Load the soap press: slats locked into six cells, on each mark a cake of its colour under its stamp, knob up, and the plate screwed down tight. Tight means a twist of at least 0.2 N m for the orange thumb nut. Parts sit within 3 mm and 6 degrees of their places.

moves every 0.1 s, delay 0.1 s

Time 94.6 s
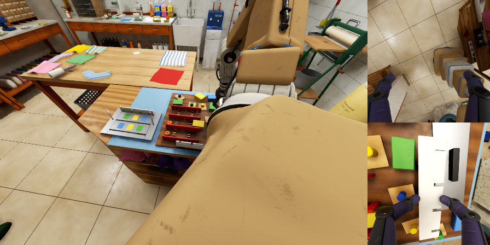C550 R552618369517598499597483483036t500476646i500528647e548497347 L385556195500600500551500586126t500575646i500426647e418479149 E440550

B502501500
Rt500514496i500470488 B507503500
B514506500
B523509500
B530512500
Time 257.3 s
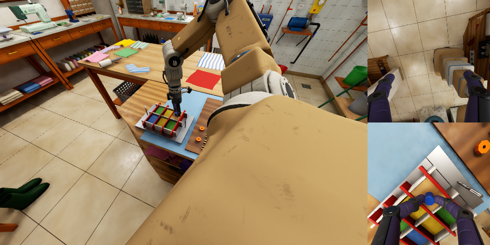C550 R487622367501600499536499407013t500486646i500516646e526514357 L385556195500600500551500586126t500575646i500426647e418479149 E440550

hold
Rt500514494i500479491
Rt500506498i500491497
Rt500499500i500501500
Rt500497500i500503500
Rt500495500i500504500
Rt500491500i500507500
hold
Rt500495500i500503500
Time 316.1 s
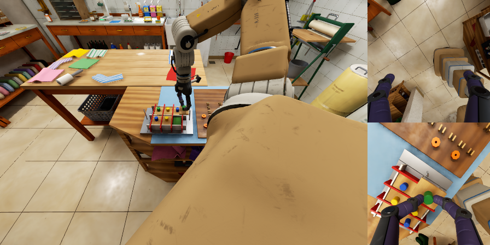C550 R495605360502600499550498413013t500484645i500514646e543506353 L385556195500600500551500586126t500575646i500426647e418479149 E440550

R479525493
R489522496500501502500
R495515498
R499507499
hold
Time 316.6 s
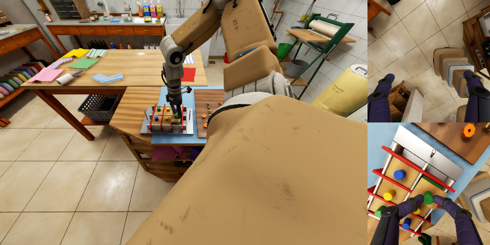C550 R487616357500600499548499412013t500484645i500514646e529509356 L385556195500600500551500586126t500575646i500426647e418479149 E440550

hold
hold
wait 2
R502498500
hold
R501499499
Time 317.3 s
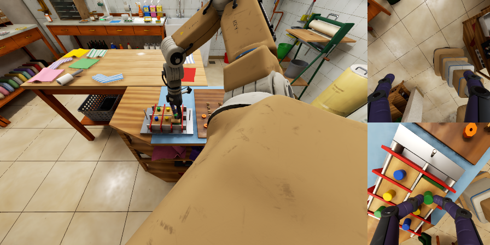C550 R487616357500600499548499412013t500484645i500514646e529510356 L385556195500600500551500586126t500575646i500426647e418479149 E440550

hold
hold
hold
R502500499500499499500
R503502498500498499500
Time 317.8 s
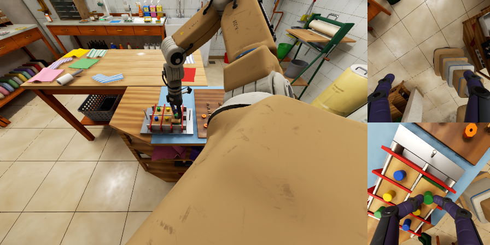C550 R487616357500600499548499412013t500484645i500514646e529510356 L385556195500600500551500586126t500575646i500426647e418479149 E440550

R504503498500497499500
R503504498500498500500
R502504499
R501504499
R501504499
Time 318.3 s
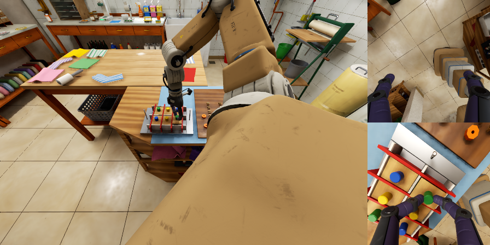C550 R488619357501600498550498414013t500484645i500514646e528511357 L385556195500600500551500586126t500575646i500426647e418479149 E440550

R500503499
R500503499
R501503499
R501502499
hold
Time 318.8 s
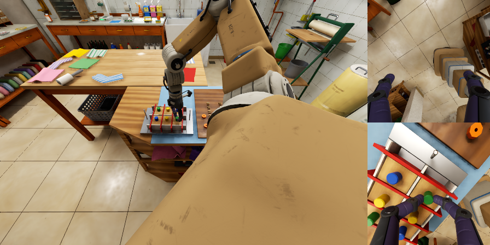C550 R488622357501600498550498414013t500484645i500514646e527512357 L385556195500600500551500586126t500575646i500426647e418479149 E440550

hold
R501499499t500512496i500482493
Rt500503499i500495498
Rt500499500i500501500
Rt500497500i500503500
Rt500495500i500506500
Rt500493500i500508500
Rt500495500i500506500
Rt500498500
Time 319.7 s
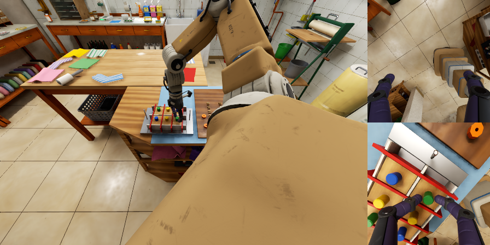C550 R488622357501600499550498414025t500478646i500520647e527513357 L385556195500600500551500586126t500575646i500426647e418479149 E440550

R500497499
R500492499
R502485499
R507475501500503500500
R514469504500507500500
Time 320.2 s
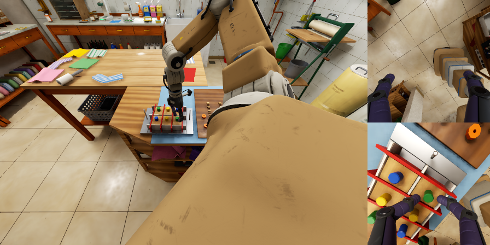C550 R488619357501600499550498414030t500476646i500523647e528511357 L385556195500600500551500586126t500575646i500426647e418479149 E440550

R526472508500513500500
R538480512500519499500
R547487515500524499500
R551492516500527499500e547513491
R553495516500528499500e541502485
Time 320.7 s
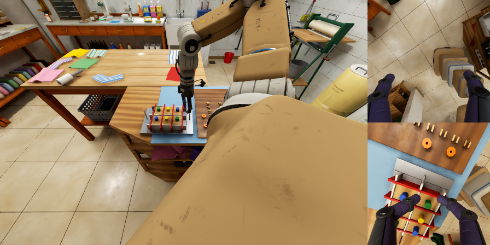C550 R503608362500600498526499403030t500476646i500523647e550511354 L385556195500600500551500586126t500575646i500426647e418479149 E440550

R554497516501528498500e533490481
R554497516501528498500
R555498516501528499500
R554498516501528499500
R555499517500528499500
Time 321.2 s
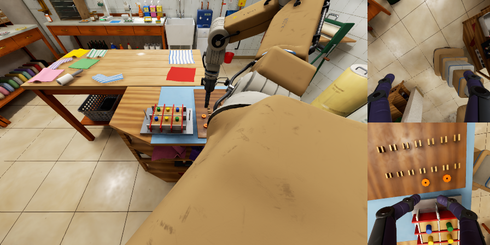C550 R529607371499600498477498403030t500476646i500523647e567508344 L385556195500600500551500586126t500575646i500426647e418479149 E440550

R553499516500527499500
R552498516501527499500
R552498516501528499500
R553498516501528499500
R553498517501528499500
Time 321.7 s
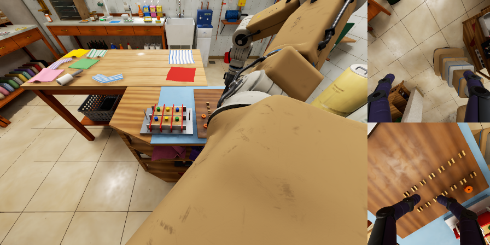C550 R557607380499600499433499426030t500476646i500523647e574506337 L385556195500600500551500586126t500575646i500426647e417479149 E440550

R553498517501528499500
R552499516500528499500
R552499516500527499500
R549498515501525499500
R542498513501522499500
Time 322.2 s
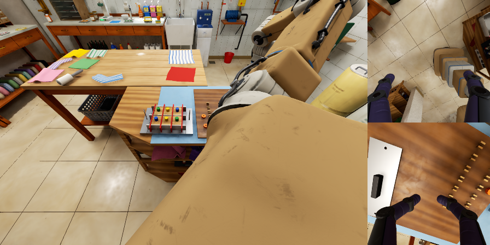C550 R584607389499600498406499467030t500476646i500523647e575511339 L384556195500600500551500586126t500575646i500426647e417479149 E440550

R530498509501516499500
R518498505501509499500
R509498501501504499500
hold
hold
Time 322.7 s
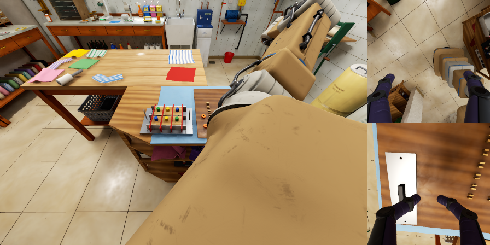C550 R597607393500600499400500491030t500476646i500523647e573518343 L384556195500600500551500586126t500575646i500426647e417480149 E440550

hold
hold
hold
R500499498
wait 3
B498497500
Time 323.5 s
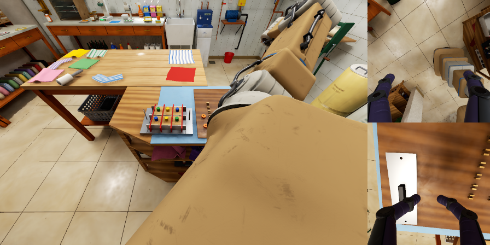C550 R598607393500600500400500491030t500476646i500523647e574518343 L384556195500600500551500586126t500575646i500426647e417479149 E440550

B494489500
B489479500
B484470501
B481464502
B480463502
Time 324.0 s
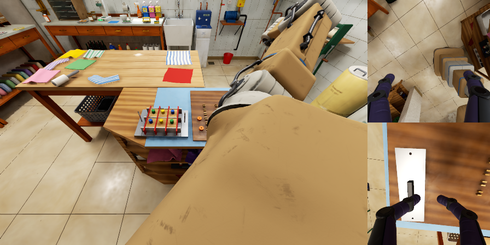C550 R598607393500600500400500491030t500476646i500523647e573518342 L385556195500600500551500586126t500575646i500426647e416479148 E440550

B481466502
B485472501
B489480501
hold
hold
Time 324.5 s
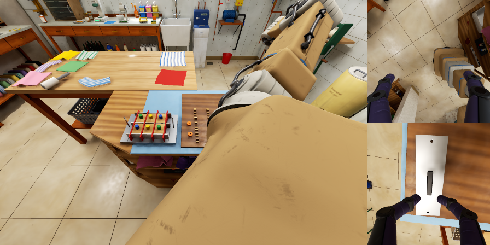C550 R597607393500600500400500491030t500476646i500523647e572517342 L384556195500600500551500586126t500575646i500426647e415480148 E440550

hold
hold
hold
hold
hold
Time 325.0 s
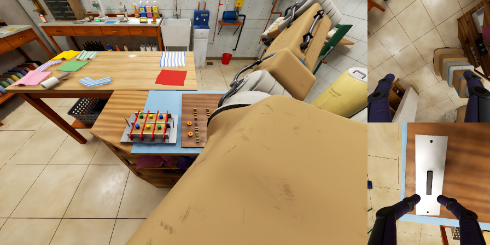C550 R598607393500600500400500491030t500476646i500523647e574518343 L385556195500600500551500586126t500575646i500426647e417479149 E440550

hold
hold
hold
hold
R501505498
